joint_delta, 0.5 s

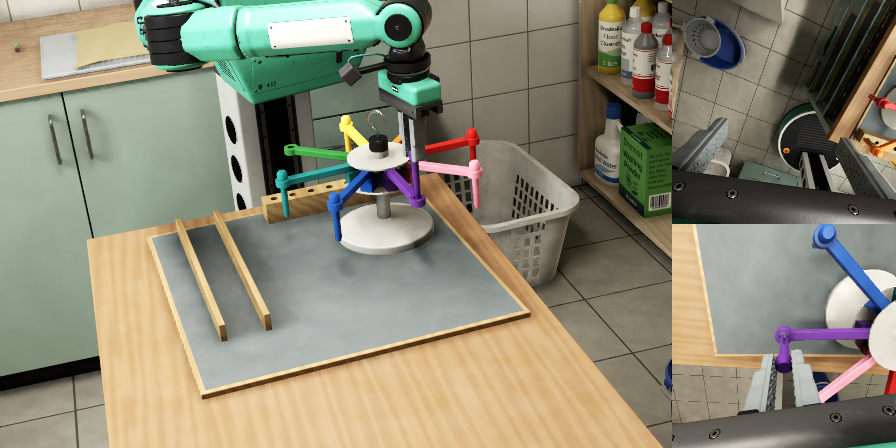R joints 102 16 -94 64 -80 94 -43, 721 -78 1091, 1 0 -100, -100 -2 -1, 16. L joints 131 52 -109 91 -65 104 -142, 569 349 1238, 0 0 -100, 0 -100 0, 110. Torso joints 625. Base. Camera 2109 -819 1794, -81 35 -46, 44 89 -9

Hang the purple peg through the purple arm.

R461506486515477460506484 L499499500498500500499500 B500500500
